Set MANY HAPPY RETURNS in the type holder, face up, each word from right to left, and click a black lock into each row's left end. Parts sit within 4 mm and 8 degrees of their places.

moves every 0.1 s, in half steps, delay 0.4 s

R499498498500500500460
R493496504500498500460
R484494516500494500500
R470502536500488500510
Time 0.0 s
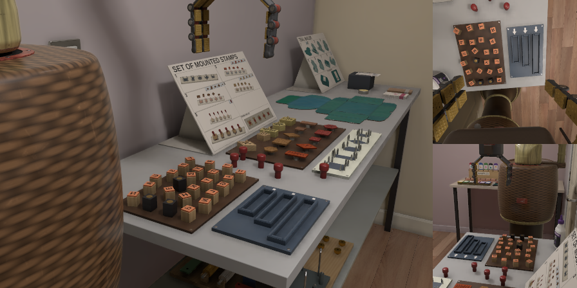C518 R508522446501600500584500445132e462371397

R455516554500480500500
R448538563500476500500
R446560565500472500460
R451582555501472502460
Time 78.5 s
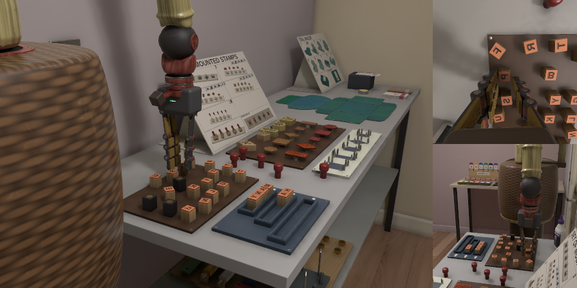C518 R480588483500600501588500452026e466419451

hold
hold
hold
R501486497
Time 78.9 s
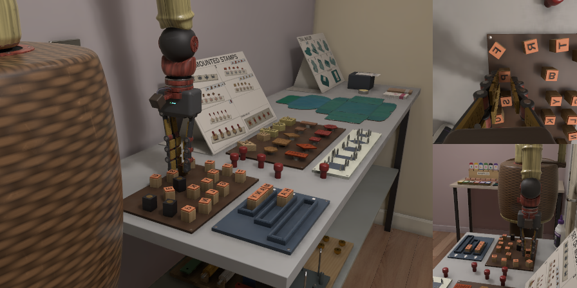C518 R480589483500600501588500452020e466420451

R501474497
R501458497
R504452492
R524456477
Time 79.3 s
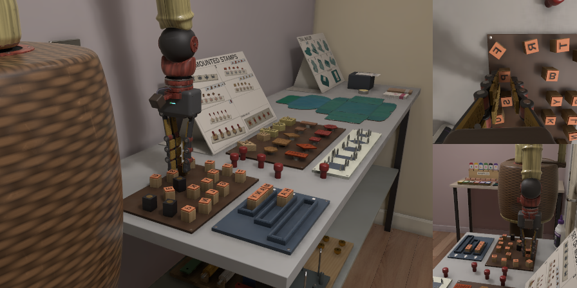C518 R480589483500600501588500452019e466420452

R549470451
R573480430501502502500
R588488419
R593492413498502501500
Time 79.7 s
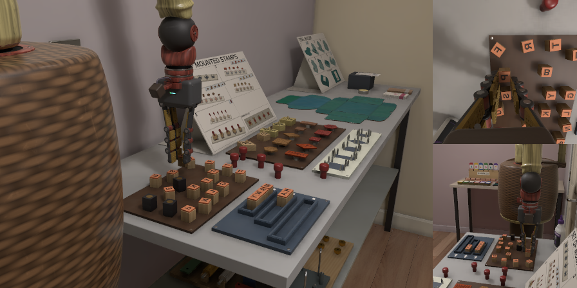C518 R480582483501600501588500452019e465414449

R592494411497502499500
R590496412499502498500
R590500412499504498500
R591504414
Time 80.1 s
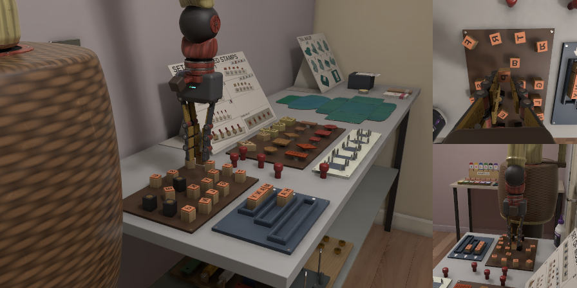C518 R494578470499600501588501452019e476409440

R590506416
R575512430497502499500
R556518447
R528526471
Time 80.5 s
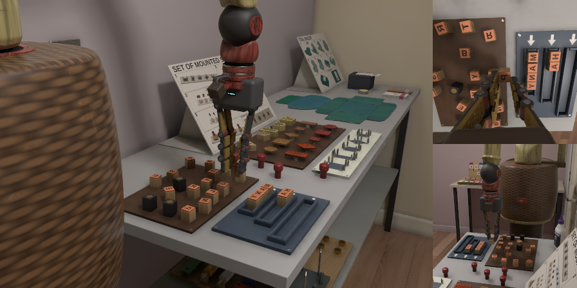C518 R513578452499600501587501450019e491409427

R507526491
R496518499
hold
hold
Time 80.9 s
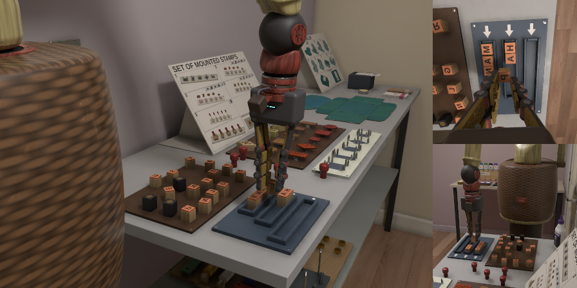C518 R529581437499600500586501449019e502412417

hold
R501502502
R502508506
R500510506
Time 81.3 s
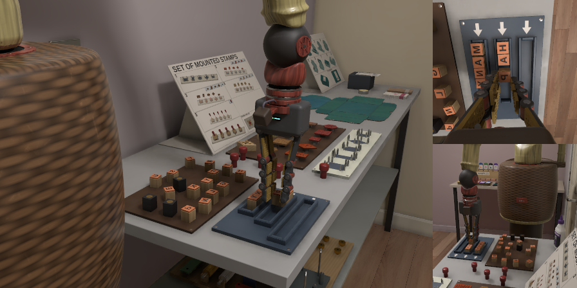C518 R530585436500600500586500449019e504416417

R499510503
R501508502
R501508502
hold
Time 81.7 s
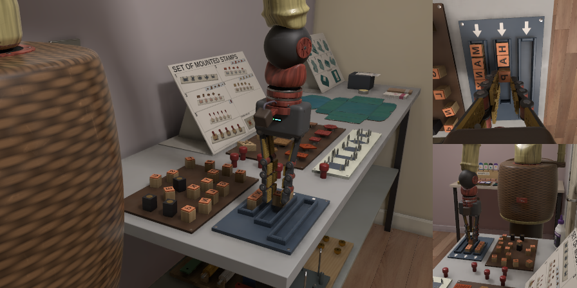C518 R531586436500600500586500449019e505417417

hold
hold
R499496498502500499510
R499496498502500499507
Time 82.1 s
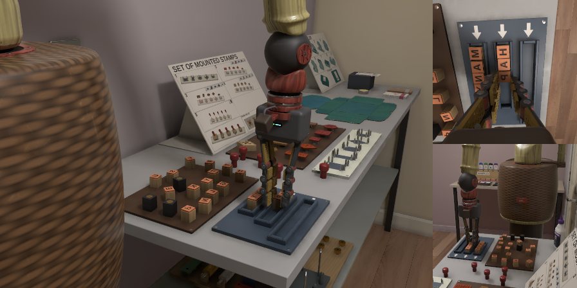C518 R531589437500600500586500449019e506419418

hold
hold
hold
hold
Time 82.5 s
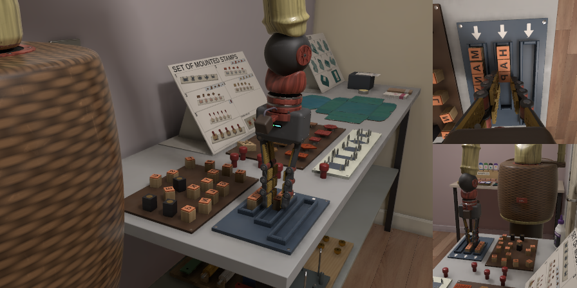C518 R531589437500600500586500449019e506419418

R497494499
R496478499
R494460500
R473458496
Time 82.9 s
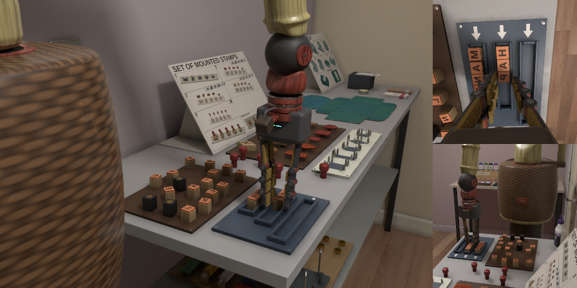C518 R531589437500600501586501449026e506419418

R446468491
R416478489498502501500
R398484486500504500500
R391492485500504500500
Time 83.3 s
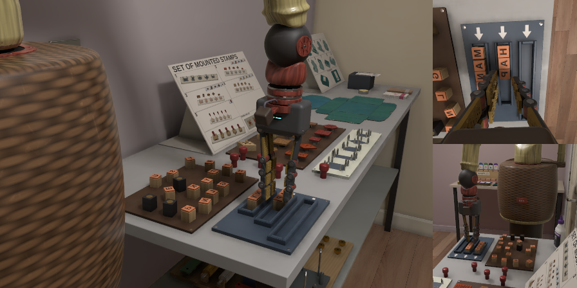C518 R531584437500600501586500449026e504416417

R390496483
R397500485500502500500
R411504486501504502500
R435508489
